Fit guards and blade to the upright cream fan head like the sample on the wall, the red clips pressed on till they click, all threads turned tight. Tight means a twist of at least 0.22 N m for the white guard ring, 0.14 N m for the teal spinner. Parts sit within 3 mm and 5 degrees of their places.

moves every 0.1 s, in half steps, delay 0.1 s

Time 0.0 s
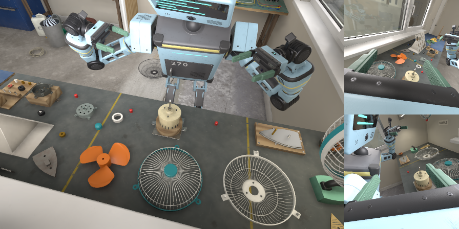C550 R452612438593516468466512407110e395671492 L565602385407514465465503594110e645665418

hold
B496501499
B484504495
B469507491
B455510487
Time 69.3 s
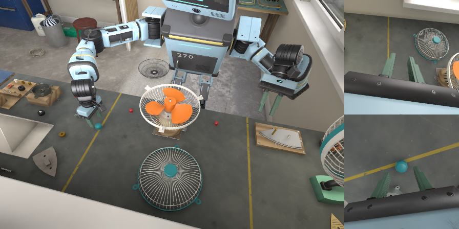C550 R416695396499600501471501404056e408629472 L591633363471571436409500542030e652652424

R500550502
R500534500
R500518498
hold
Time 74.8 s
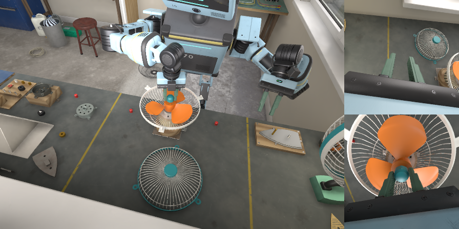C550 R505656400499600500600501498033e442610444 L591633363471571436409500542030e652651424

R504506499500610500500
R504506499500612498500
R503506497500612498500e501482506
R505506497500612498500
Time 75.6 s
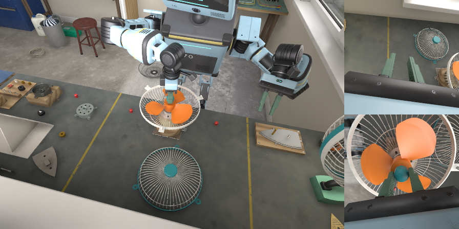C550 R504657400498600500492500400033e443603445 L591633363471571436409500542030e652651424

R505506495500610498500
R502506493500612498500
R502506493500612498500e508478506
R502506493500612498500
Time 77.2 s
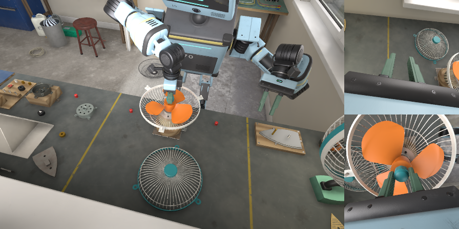C550 R504657400500600501518499598033e452582453 L591633363471571436409500542030e652651424

hold
hold
R501506498500502500511
hold
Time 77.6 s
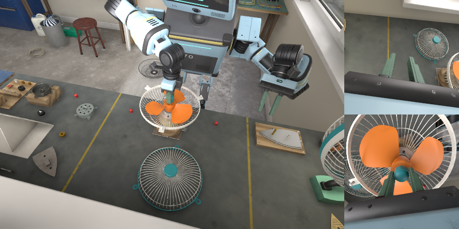C550 R504657400500600501528499596033e453581454 L591633363471571436409500542030e652652424

R502504500500500500500
hold
R500496500498474500500e484518494
R498494499500432500500e467542483
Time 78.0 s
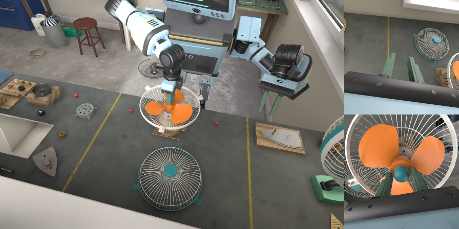C550 R505657400500600501527499596044e453581453 L591633363471571436409500542030e652651424

R496496499500402500500e462554478
R496498499500392500500
R498500500500390500500
R502500500500390500500
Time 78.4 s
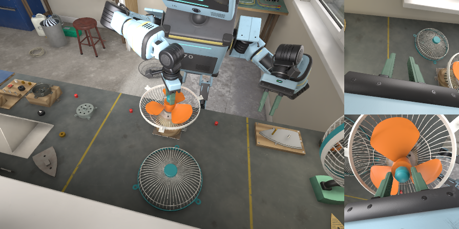C550 R504657400500600501457499590044e447591450 L591633362471571436409500542030e652651424

R500500500498390500500
R500500500498388500500
R500500500500390500500
R500500500500390500500e493518496
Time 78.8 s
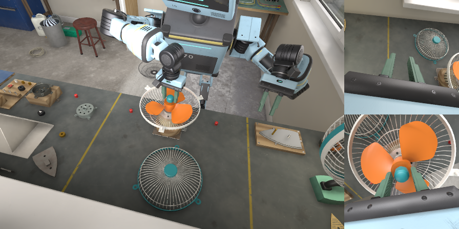C550 R504656400499600501405499531044e444597448 L591633362471571436409500542030e652651424

R500500500500390500500
R500500500500390500500
R500500500500390500500
R498502500500390500500e493516498
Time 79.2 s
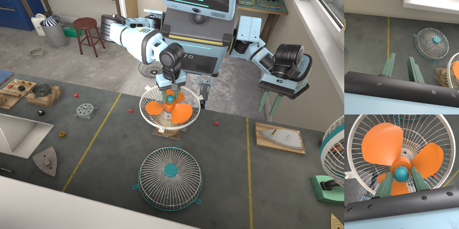C550 R504656400499600501412500453044e443601446 L591633363471571436409500542030e652651424

R500502500500390500500e498508499
R500500500500390500500
R500500500500390500500e499510496
R500500500500388498500
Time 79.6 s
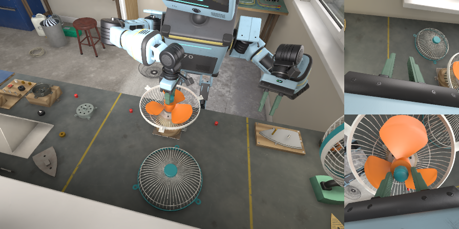C550 R504657400499600501474501404044e443604445 L591633363471571436409500542030e652652424

R500500500500390498500
R500502500500388500500
R500500500498390500500e499514496
R500500500498390500500
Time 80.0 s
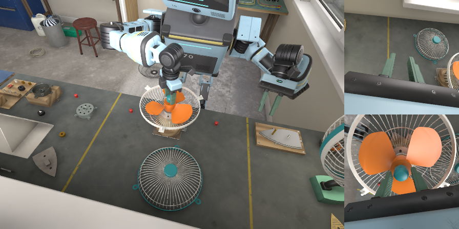C550 R504657400499600501552501415044e442608444 L591633362471571436409500542030e652651424

R500500500500390500500
R500500500500390500500e501512496
R500500500500390500500
R500500500500388500500
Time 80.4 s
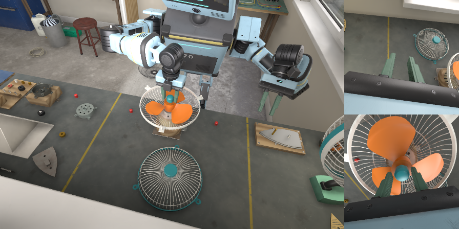C550 R504656400500600501598501479044e442611444 L591633362471571436409500542030e652651424

R500502500500388500500
R500500500500390500500e500510498
R500500500498414500500
R500500500498458500500
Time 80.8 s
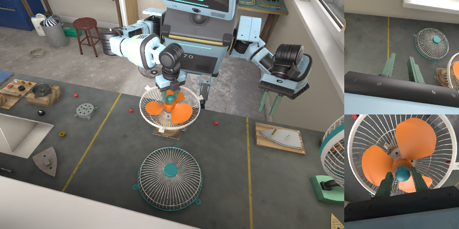C550 R504657400500600501583500556044e442614443 L591633362471571436409500542030e652651424

hold
hold
R500500500500500500480
hold
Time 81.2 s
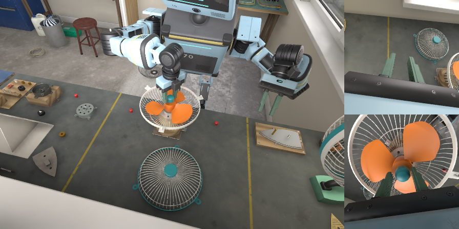C550 R504657400499600500577500564044e442614443 L591633362471571436409500542030e652651424

hold
R497500497500502500500
R497500497500510500500
R498500499500546500500
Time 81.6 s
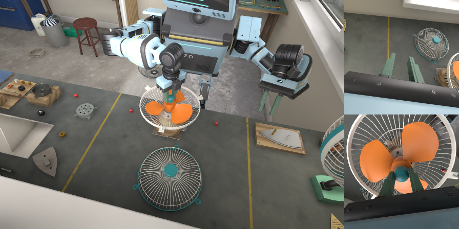C550 R505657400500600501577500564032e442614443 L591633363471571436409500542030e652651424

R498500499500588500500e499484504
R498500500500610500500
R498500500502614500500
R500500500502614500500
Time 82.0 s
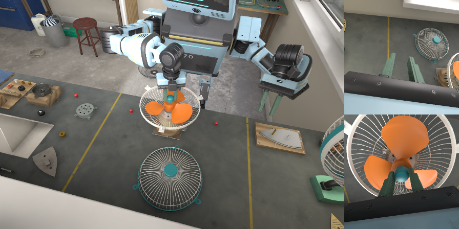C550 R505657400500600500600500507032e442612443 L591633362471571436409500542030e652652424

R500500502500614500500
R502500501500614500500e501478506
R502500501502610500500
R504498501500610498500
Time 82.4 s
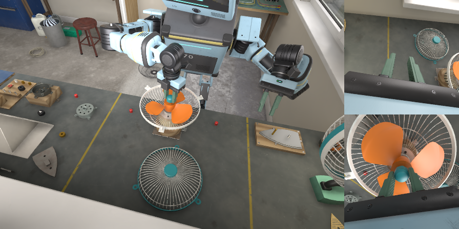C550 R505657400499600500572501431032e442609444 L591633362471571436409500542030e652651424

R504498501500610498500
R504498501500612498500
R506498501500612498500e505478505
R506498499500612498500
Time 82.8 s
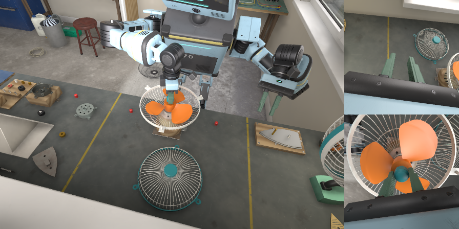C550 R505657400499600500500500400032e442606445 L591633362471571436409500542030e652651424

R508498498500612498500
R507498496500610498500
R507498496500612498500e506478507
R507498496500612498500e506474509
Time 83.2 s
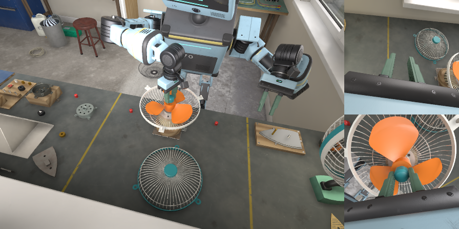C550 R505657400499600500426499432032e443602446 L591633363471571436409500542030e652651424

R507498494500612498500e510476506
R507498494500610498500e510478506
R505498495500612498500e510478506
R505498495500610498500
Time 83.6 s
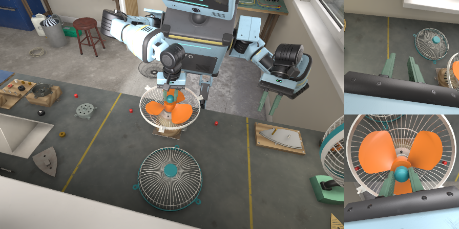C550 R505657400498600501400498508032e445597447 L591633363471571436409500542030e652651424

R504498493498610499500
R504498493498610499500
R504498493498612499500e513472511
R502498493498612499500
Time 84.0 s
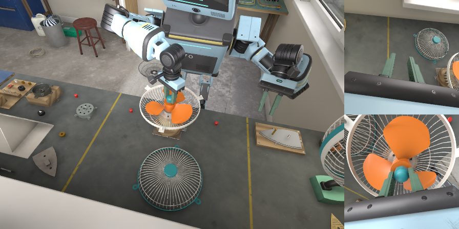C550 R504657400499600501438498578032e446593449 L591633363471571436409500542030e652651424

R502498493498614499500
R503498495498612500500
R503498495498604499500
R503498495498566499500
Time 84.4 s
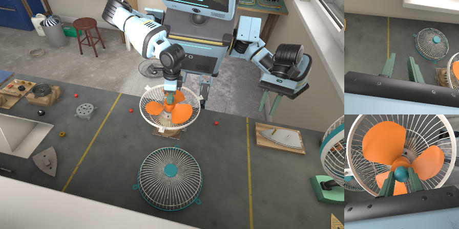C550 R504657400499600501515499599032e449587451 L591633363471571436409500542030e652652424

hold
R502498493498504499500
hold
R502498493498500500512
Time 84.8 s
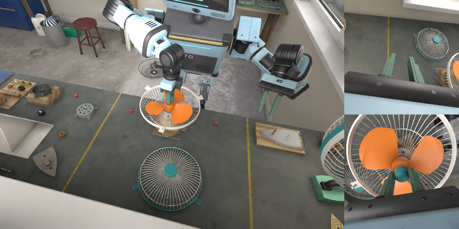C550 R504657400499600501534499594032e450585452 L591633363471571436409500542030e652652424

hold
hold
hold
R499500502500492498500
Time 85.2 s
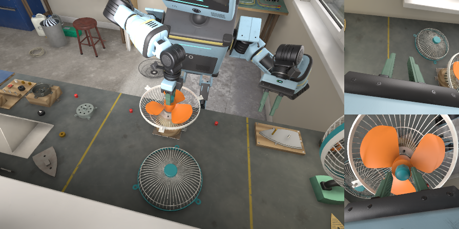C550 R505657399499600501534500594044e451585452 L591634362471571436409500542030e652652424

R499500502500454498500e491506498
R500502502500412500500
R500502502500390500500
R500502500500388500500
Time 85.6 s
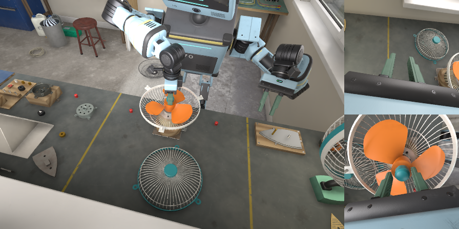C550 R505657400499600501492499600044e449587451 L591633363471571436409500542030e652651424

R498500500500388500500
R500500500500388500500
R500500500498388500500e490520494
R500500498498388500500
